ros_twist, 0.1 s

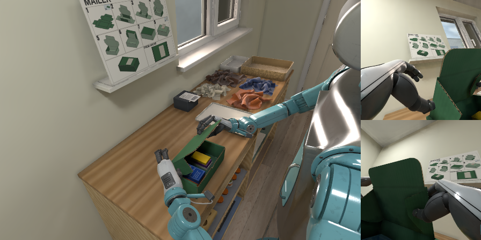R 490 -69 141, 42 83 -36, 58 5 81, 6, tips 15 34 124, 21 56 126, 4 55 125. L 491 142 166, 48 -74 -48, -67 4 -74, 66, tips 15 -6 124, 21 -87 125, 5 -87 125. Base. Camera 167 513 686, 48 -66 -58, -83 -56 -6

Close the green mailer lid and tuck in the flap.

right_twist: {linear: {x: 0.000, y: 0.000, z: 0.000}, angular: {x: 0.00, y: 0.00, z: 0.00}}
right_gripper: {position: 0.004}
right_thumb: {thumb_x: 0.000, thumb_y: 0.000, thumb_z: 0.000}
right_index: {index_x: 0.000, index_y: 0.000, index_z: 0.000}
right_middle: {middle_x: 0.000, middle_y: 0.000, middle_z: 0.000}
left_twist: {linear: {x: 0.040, y: 0.002, z: 0.062}, angular: {x: 0.24, y: 0.29, z: 0.22}}
left_gripper: {position: 0.066}
left_thumb: {thumb_x: 0.000, thumb_y: 0.000, thumb_z: 0.000}
left_index: {index_x: 0.000, index_y: 0.000, index_z: 0.000}
left_middle: {middle_x: 0.000, middle_y: 0.000, middle_z: 0.000}
cmd_vel: {linear: {x: 0.000, y: 0.000}, angular: {z: 0.00}}
